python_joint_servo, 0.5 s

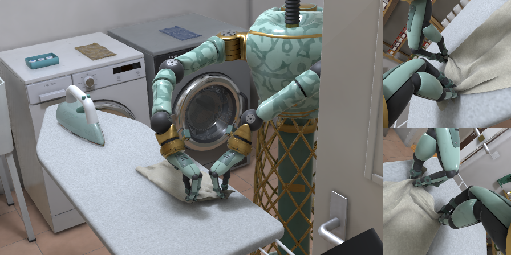R joints 86 36 73 55 -48 -41 -60, 534 -174 911, 10 1 -99, 54 84 6, 0, tips 12 35 104, 19 43 106, 4 34 103. L joints 94 -14 53 58 76 32 -118, 482 -113 900, 4 -2 -100, -86 51 -5, 0, tips 12 -30 106, 18 -39 104, 3 -39 106. Torso joints 728. Camera 1613 223 1642, -85 -30 -42, -31 95 -6
right.servo_j([1.504, 0.624, 1.271, 0.956, -0.843, -0.717, -1.043])
right.gripper.move(0.000)
right.move_thumb(0.012, 0.035, 0.104)
right.move_index(0.019, 0.043, 0.106)
right.move_middle(0.004, 0.034, 0.103)
left.servo_j([1.649, -0.238, 0.918, 1.018, 1.321, 0.562, -2.059])
left.gripper.move(0.000)
left.move_thumb(0.012, -0.030, 0.106)
left.move_index(0.018, -0.039, 0.104)
left.move_middle(0.003, -0.039, 0.106)
torso.move(0.728)

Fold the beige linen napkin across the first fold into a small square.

right.servo_j([1.571, 0.644, 1.249, 1.003, -0.852, -0.738, -0.991])
right.move_thumb(0.017, 0.065, 0.086)
right.move_index(0.014, 0.018, 0.092)
right.move_middle(0.005, 0.028, 0.099)
left.servo_j([1.763, -0.184, 0.919, 1.191, 1.185, 0.561, -1.860])
left.move_thumb(0.017, -0.067, 0.086)
left.move_index(0.014, -0.018, 0.092)
left.move_middle(0.004, -0.027, 0.098)
